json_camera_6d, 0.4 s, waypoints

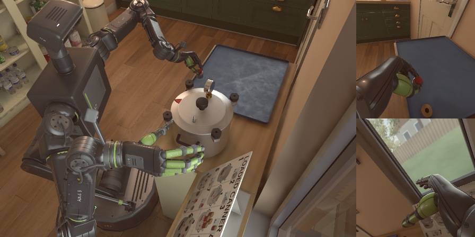R 8 47 596, 77 -33 55, 64 41 -65, 96, tips 15 -12 123, 21 106 124, 4 106 125, -13 107 122, -28 104 102. L 102 -235 1237, 59 70 40, -44 70 -56, 7, tips 14 -31 124, 17 -61 126, 6 -44 68, -10 -40 60, -21 -40 54. Base. Camera 898, -4 -64 -77
{"right": {"position": [0.008, 0.047, 0.596], "rotation": [0.017, -0.851, -0.526, 0.642, 0.412, -0.646], "gripper": 0.096, "thumb": [0.015, -0.012, 0.123], "index": [0.021, 0.106, 0.124], "middle": [0.004, 0.106, 0.125], "ring": [-0.013, 0.107, 0.122], "little": [-0.028, 0.104, 0.102]}, "left": {"position": [0.102, -0.235, 1.237], "rotation": [0.677, -0.151, -0.721, -0.444, 0.697, -0.563], "gripper": 0.007, "thumb": [0.014, -0.031, 0.124], "index": [0.017, -0.061, 0.126], "middle": [0.006, -0.044, 0.068], "ring": [-0.010, -0.040, 0.060], "little": [-0.021, -0.040, 0.054]}, "base": [0.000, 0.000, 0.000]}

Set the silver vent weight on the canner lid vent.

{"right": {"position": [0.008, 0.047, 0.595], "rotation": [0.018, -0.850, -0.526, 0.642, 0.413, -0.646], "gripper": 0.096, "thumb": [0.015, -0.012, 0.123], "index": [0.021, 0.106, 0.124], "middle": [0.004, 0.106, 0.125], "ring": [-0.013, 0.107, 0.122], "little": [-0.028, 0.104, 0.102]}, "left": {"position": [0.092, -0.253, 1.140], "rotation": [0.646, -0.095, -0.758, -0.523, 0.668, -0.529], "gripper": 0.000, "thumb": [0.019, -0.051, 0.117], "index": [0.019, -0.042, 0.118], "middle": [0.006, -0.044, 0.064], "ring": [-0.009, -0.041, 0.057], "little": [-0.021, -0.041, 0.052]}, "base": [0.000, 0.000, 0.000]}
